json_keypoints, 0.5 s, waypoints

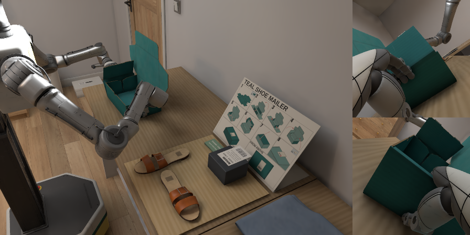R 557 -112 21, -1 25 -97, -8 97 25, 5, tips 17 39 133, 25 60 134, 7 61 134, -11 61 131. L 523 262 51, 6 -74 -67, -6 67 -74, 72, tips 11 -7 134, 25 -95 136, 7 -95 135, -11 -95 131. Base. Camera 162 -1292 857, 37 73 -57, 89 -45 0
{"right": {"points": [558.5, -141.7, 137.3, 558.1, -124.3, 18.0, 556.1, -100.0, 24.2], "thumb": [16.8, 39.2, 133.1], "index": [24.8, 59.7, 134.4], "middle": [6.7, 61.3, 133.6], "ring": [-11.1, 61.4, 131.3]}, "left": {"points": [515.4, 351.2, 131.3, 520.0, 293.1, 16.8, 525.1, 231.7, 84.9], "thumb": [11.4, -6.9, 133.9], "index": [24.7, -94.6, 135.5], "middle": [6.6, -95.2, 135.0], "ring": [-11.4, -95.3, 131.5]}, "base": [0.0, 0.0, 0.000]}

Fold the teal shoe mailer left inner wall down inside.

{"right": {"points": [557.6, -143.1, 123.3, 555.9, -122.0, 4.7, 554.3, -102.4, 10.0], "thumb": [18.8, 57.6, 126.2], "index": [23.5, 52.4, 131.0], "middle": [6.6, 60.1, 132.9], "ring": [-11.0, 59.4, 130.6]}, "left": {"points": [518.4, 324.5, 162.0, 523.6, 259.2, 51.5, 528.3, 202.4, 123.3], "thumb": [11.7, -7.9, 133.7], "index": [24.8, -94.0, 135.2], "middle": [6.4, -94.9, 136.1], "ring": [-11.3, -95.0, 131.4]}}
